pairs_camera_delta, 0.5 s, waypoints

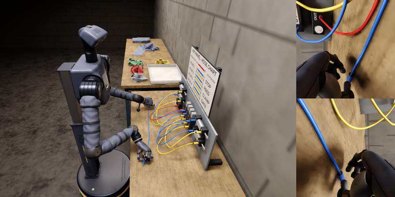R -27 422 1140, -15 98 -15, 98 12 -17, 10, tips 18 29 107, 17 65 108, 6 43 74, -10 40 67, -21 39 60. L 9 67 1691, 3 26 97, -100 -4 4, 10, tips 18 -29 106, 18 -65 108, 6 -43 74, -10 -40 66, -22 -39 59. Base. Camera 989, 1 -84 -54

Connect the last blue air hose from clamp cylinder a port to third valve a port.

R: position x=-1 y=+15 z=+9 rotation rx=-0.6 ry=-0.1 rz=+0.2 grip=-1 thumb thumb_x=-1 thumb_y=+0 thumb_z=+0 index index_x=+1 index_y=+0 index_z=+0 middle middle_x=+0 middle_y=+0 middle_z=+0 ring ring_x=+0 ring_y=+0 ring_z=-1 little little_x=+0 little_y=+0 little_z=+0 | L: position x=+0 y=+14 z=+10 rotation rx=+0.6 ry=+0.0 rz=+0.0 grip=-1 thumb thumb_x=+0 thumb_y=+0 thumb_z=+0 index index_x=+0 index_y=+1 index_z=+0 middle middle_x=+0 middle_y=+0 middle_z=+0 ring ring_x=+0 ring_y=+0 ring_z=-1 little little_x=+0 little_y=+0 little_z=+0 | base forward=+0 left=+0 turn_left=+0.0
